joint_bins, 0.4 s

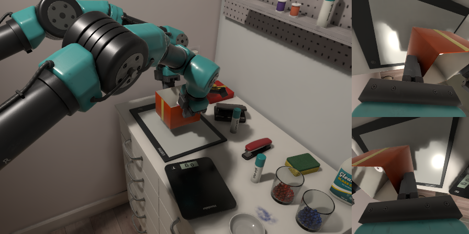R joints -20 71 57 -2 49 29, 781 65 111, 5 33 -94, -13 -93 -33, 0. L joints -1 68 48 -1 70 -5, 801 208 112, -11 -32 -94, -10 -94 33, 0. Camera 279 -526 645, 49 65 -58, 81 -59 3

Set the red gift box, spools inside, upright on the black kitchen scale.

129 124 136 128 124 129 0 126 127 132 128 126 129 0
